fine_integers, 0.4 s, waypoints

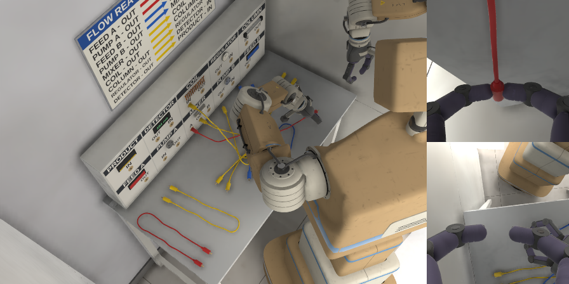R 405 -150 231, -19 -9 -98, -42 91 0, 22, tips 0 -20 130, 0 19 130. L 435 -35 40, 10 -52 -85, 98 18 1, 8, tips 0 12 129, 0 -12 130. Base. Camera -323 472 1390, 50 -8 -86, -31 -95 -9
40540,-14952,23050,6383,-28641,631,2238,0,-1968,12990,0,1929,13025,43507,-3489,4038,17137,20478,-4789,763,0,1220,12921,0,-1203,13006,0,0,0

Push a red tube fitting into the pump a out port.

40522,-14853,23066,6383,-28640,646,2278,0,-1956,12980,0,1971,13038,42717,436,12217,13627,22568,-3892,0,0,-167,12036,0,1005,11510,0,-10,-6
